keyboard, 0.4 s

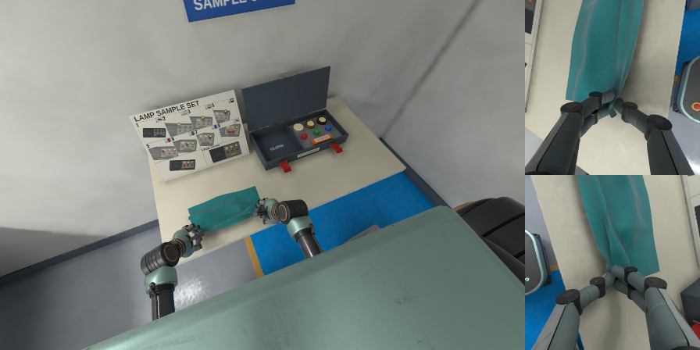R -7 779 328, -42 84 36, -15 -45 88, 0, tips 0 -6 145, 12 6 146, -12 9 145. L -244 779 238, 11 83 55, 45 45 -77, 0, tips 0 10 145, 12 -5 147, -12 -9 146. Base. Head -20 57. Camera 808, 0 84 54, 100 0 0

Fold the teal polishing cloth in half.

R> d1 r1 s1 z54 thumb 0 -17 1 index 0 16 0 middle 0 13 0 L> d1 r1 s1 z36 thumb 0 10 0 index 0 -11 0 middle 0 -8 0
